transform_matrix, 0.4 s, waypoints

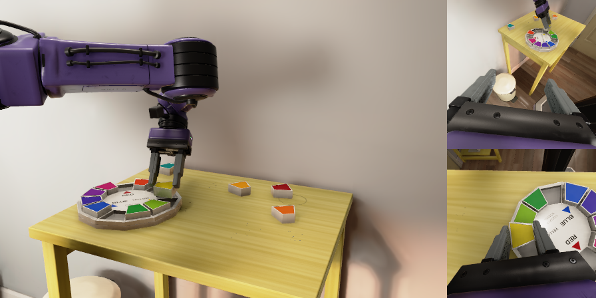R 304 -504 71, -57 21 -79, 36 93 0, 44. L 448 36 250, 4 -83 -56, -100 1 -10, 94. Camera -555 -445 382, 94 -21 -27, -22 -98 0
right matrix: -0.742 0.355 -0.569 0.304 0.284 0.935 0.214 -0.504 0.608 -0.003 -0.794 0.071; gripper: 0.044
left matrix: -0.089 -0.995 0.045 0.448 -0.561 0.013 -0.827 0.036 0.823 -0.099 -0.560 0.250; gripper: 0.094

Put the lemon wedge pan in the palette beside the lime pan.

right matrix: -0.741 0.358 -0.567 0.303 0.284 0.934 0.218 -0.503 0.608 0.001 -0.794 0.067; gripper: 0.039
left matrix: -0.089 -0.995 0.045 0.447 -0.561 0.013 -0.828 0.036 0.823 -0.099 -0.560 0.250
